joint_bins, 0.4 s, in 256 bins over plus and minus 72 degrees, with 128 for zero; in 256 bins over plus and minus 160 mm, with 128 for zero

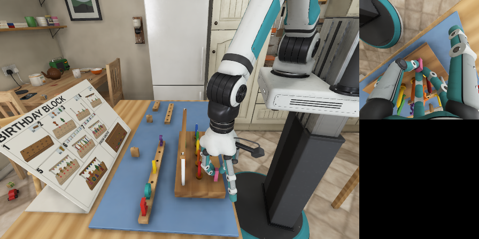R joints -61 36 107 0 37 48, 312 451 85, 0 0 -100, 98 22 0, 12, tips 0 -15 147, 93 -30 144, 8 11 147, -8 11 147, -92 -30 144. Torso joints 766. Base. Camera 311 825 473, 25 -83 -51, -96 -27 -2

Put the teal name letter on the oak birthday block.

128 123 127 128 134 128 40 128 125 128 141 124 119 131 133 128 125 133 128 115 124 120 128 128 128 128
